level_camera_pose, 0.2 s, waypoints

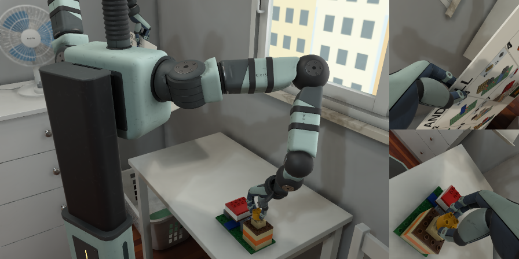R 177 674 832, 0 100 1, -49 -1 87, 24, tips 13 20 104, 20 56 105, 5 58 105, -8 35 47. L -229 303 1464, -25 96 -10, -89 -27 -37, 0, tips 14 -33 104, 21 -43 106, 7 -43 104, -9 -36 47. Base. Camera 792, -1 43 90, 100 1 0
R544669458500600501451499587024t500500500i500500500m500500500r500500500 L443576616475596490411473463000t500500500i500500500m500500500r500500500 B500500500

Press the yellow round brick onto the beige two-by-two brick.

R545669458500600500449500586009t501519494i499489497m501491497 Lt500480491i497509496m497508496
